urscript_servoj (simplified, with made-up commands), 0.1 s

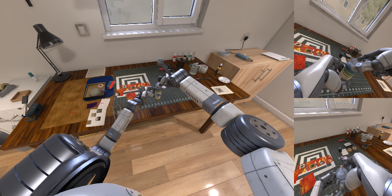R joints 81 -11 -82 50 54 -48 82, 566 228 182, -1 58 -81, 100 -1 -1, 22, tips 14 19 124, 15 68 125, 6 44 67, -10 40 59, -21 39 54. L joints 3 17 5 103 20 -32 73, 560 232 121, 72 -60 -35, -65 -76 -4, 32, tips 16 -22 124, 21 -69 125, 4 -69 125, -13 -66 121, -28 -65 109. Torso joints 531. Camera 109 42 562, 60 36 -71, 52 -86 0
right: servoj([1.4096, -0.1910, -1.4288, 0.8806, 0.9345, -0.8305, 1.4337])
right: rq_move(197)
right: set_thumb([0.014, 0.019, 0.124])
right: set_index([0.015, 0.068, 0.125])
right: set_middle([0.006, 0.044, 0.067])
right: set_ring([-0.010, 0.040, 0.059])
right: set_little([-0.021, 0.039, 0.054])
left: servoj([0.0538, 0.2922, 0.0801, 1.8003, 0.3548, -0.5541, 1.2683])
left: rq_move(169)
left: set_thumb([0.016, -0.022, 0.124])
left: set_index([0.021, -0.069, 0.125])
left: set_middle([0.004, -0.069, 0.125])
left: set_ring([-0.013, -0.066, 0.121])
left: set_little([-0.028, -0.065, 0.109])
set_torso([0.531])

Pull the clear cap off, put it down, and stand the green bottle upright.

right: servoj([1.4513, -0.1870, -1.4477, 0.8888, 0.9783, -0.8356, 1.4411])
right: rq_move(237)
right: set_thumb([0.017, 0.046, 0.117])
right: set_index([0.019, 0.043, 0.116])
right: set_middle([0.006, 0.044, 0.065])
right: set_ring([-0.010, 0.041, 0.057])
right: set_little([-0.021, 0.040, 0.052])
left: servoj([0.0512, 0.2925, 0.0793, 1.7947, 0.3547, -0.5576, 1.2674])
left: rq_move(209)
left: set_thumb([0.016, -0.044, 0.118])
left: set_index([0.020, -0.057, 0.122])
left: set_middle([0.004, -0.063, 0.123])
left: set_ring([-0.012, -0.062, 0.120])
left: set_little([-0.027, -0.065, 0.109])
